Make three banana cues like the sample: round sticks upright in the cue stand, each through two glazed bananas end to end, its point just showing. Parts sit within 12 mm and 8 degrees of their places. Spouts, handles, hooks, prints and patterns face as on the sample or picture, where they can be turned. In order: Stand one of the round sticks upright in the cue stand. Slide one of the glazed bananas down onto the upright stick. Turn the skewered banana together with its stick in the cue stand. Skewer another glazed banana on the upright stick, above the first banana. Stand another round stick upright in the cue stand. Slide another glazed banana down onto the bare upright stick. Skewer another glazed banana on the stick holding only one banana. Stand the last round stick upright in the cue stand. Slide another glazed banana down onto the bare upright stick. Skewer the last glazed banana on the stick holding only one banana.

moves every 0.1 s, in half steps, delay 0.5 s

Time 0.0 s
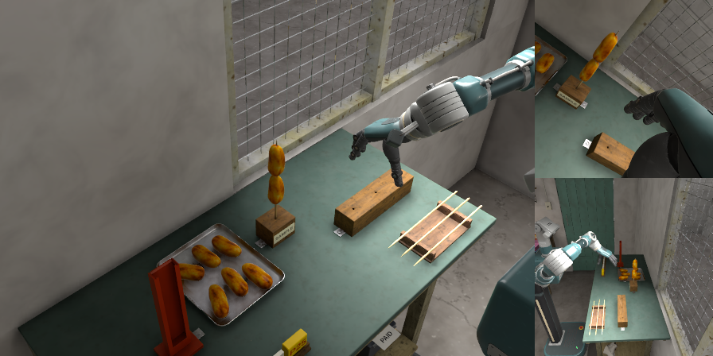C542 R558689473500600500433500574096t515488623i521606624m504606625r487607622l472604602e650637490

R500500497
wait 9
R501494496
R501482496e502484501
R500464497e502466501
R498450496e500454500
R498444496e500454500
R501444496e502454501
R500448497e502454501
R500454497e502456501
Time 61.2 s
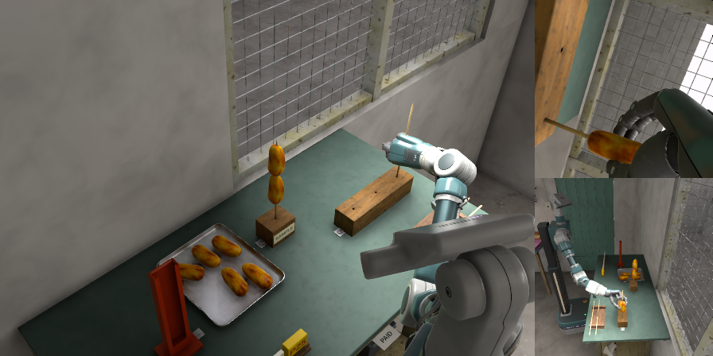C542 R590728536516542590401501517025t515527624i523566625m506567625r490543556l478542551e583735419

R509498498500462500500
R506498500500466500500
R504498499498474499500
R503498497498482499500
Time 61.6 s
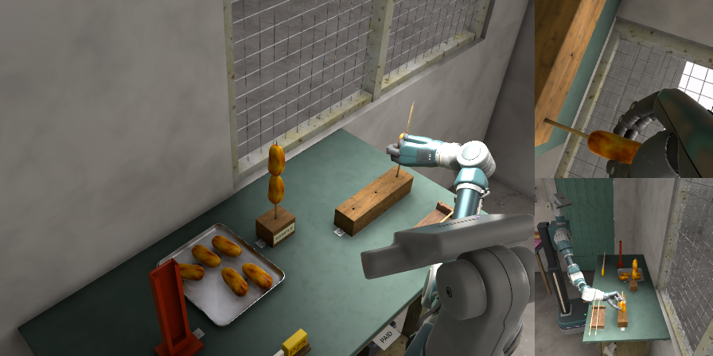C542 R590728536489542590401501487025t515527624i523566625m506567625r490543556l478542551e593728424

R502498494500490500500t500506499i500497499m500497499
Rt499500500i500499500m500499500
Rt500499500i500501500m500501500
Rt500499500i500502500m500502500
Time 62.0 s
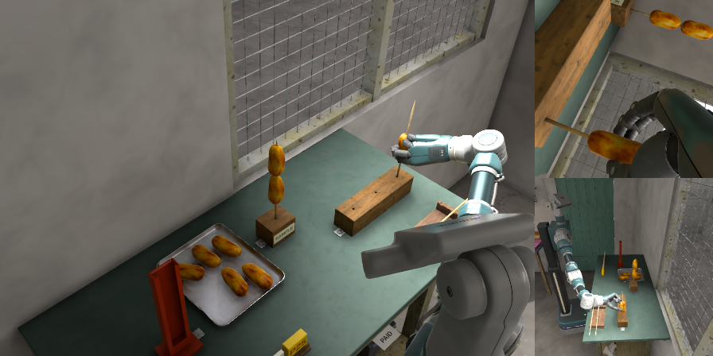C542 R591728536465541584408501461025t515527624i523566625m506567625r490543556l478542551e601714432

Rt500499500i500503500m500503500
Rt500498500i500503500m500503500
Rt500492500i500508500m500508500r500498503l500498503
Ri500508500r500497504l500499503
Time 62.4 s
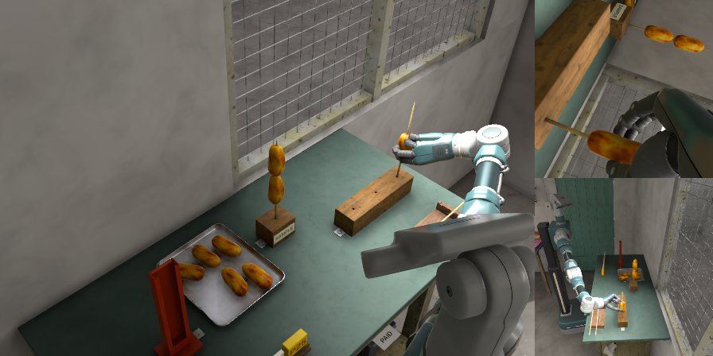C542 R591728536457541580412500453026t515526624i523567625m506567625r490543556l478542551e603707436

Rr500498507l501498506
Rm500502500r500500504l501500504
Rr500500503l500500503
Rr500500502l500500502
Rr500499503
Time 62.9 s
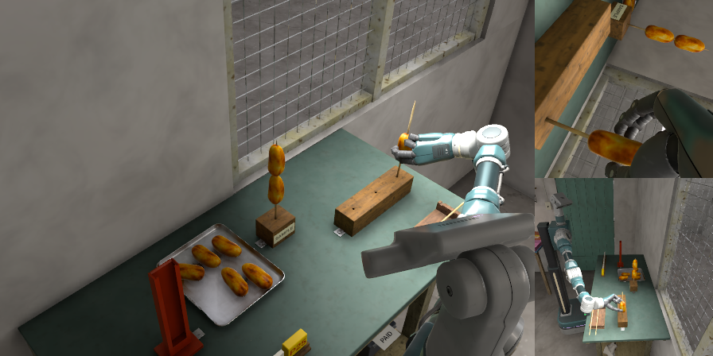C542 R591728537457542580412500453035t515522624i523572625m506572625r490543556l478542551e603707436

Rr500500502
Rr500500502l501500501
hold
Rl500499501
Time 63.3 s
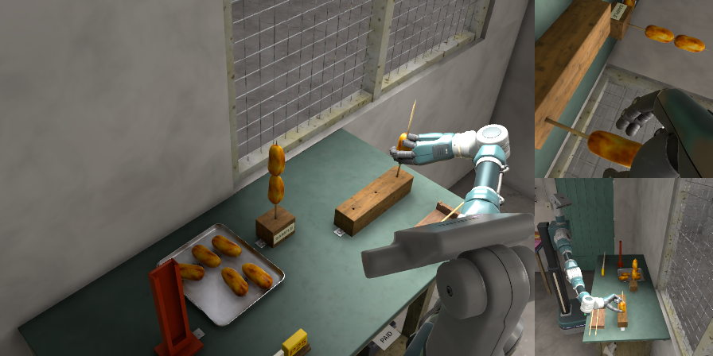C542 R591728537457542580412500453046t515516624i523578625m507578625r490541563l478540557e603707436

Rl500499501
hold
R498496493
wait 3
R503494488
R506490479500498500500
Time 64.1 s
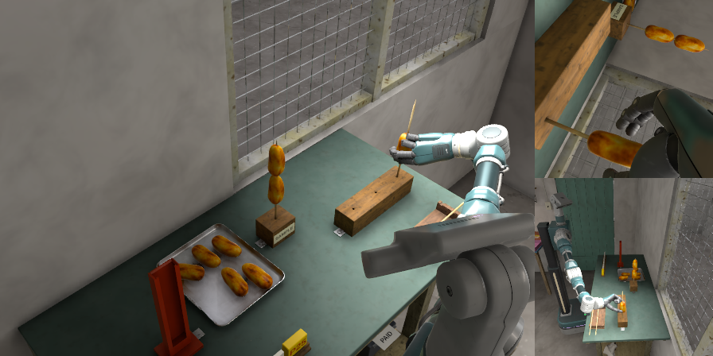C542 R591728537457542580412500453046t515516624i523578625m507578625r490540566l479539560e603707436

R502486463499498498500
R493482450498496493500
R474484435498496491500
R454488427496494491500t500503500i500497500m500497500e473566463
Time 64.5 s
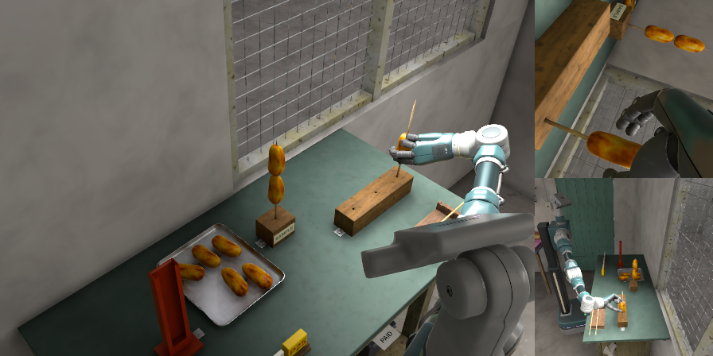C542 R591728536457542580412500453046t515516624i523578625m507578625r490540566l479539560e603708435

R432496423496494491500t501504500i500498500m500498500r500500499l500500499
R416500427496494491500t500502500m500498500r500500499l501500500e474558458
R408506429496492491500t500503500i500498500m500498500e486550453
R403508430496492491500t500499500i500499500m500499500r500500501e483544458
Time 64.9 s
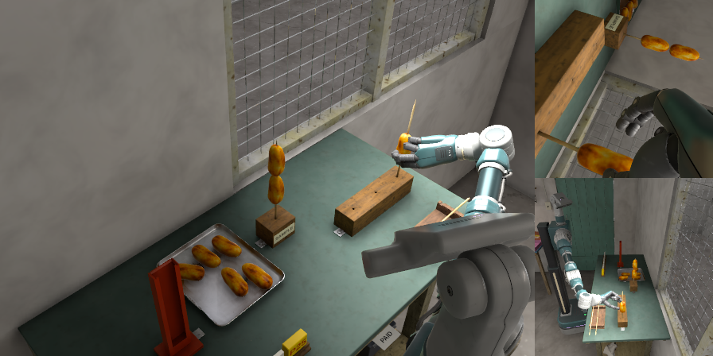C542 R591726529457544579413502451046t515516624i523578625m507578625r490540566l479539560e603714431

R402508434496494491500t500499500
R400510435496494493500t500499500
R401510437496492493500
R401512439496492493500
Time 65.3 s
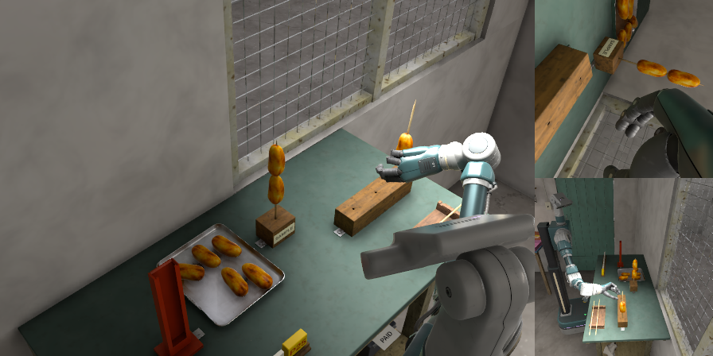C542 R576726514458549576415507448041t515519624i523576625m506575625r490540566l479539559e597729422

R400512441496492491500e462522479
R398512443496492491500e457520482
R397512447496492491500e460514487
R395514450494490490500e462508494
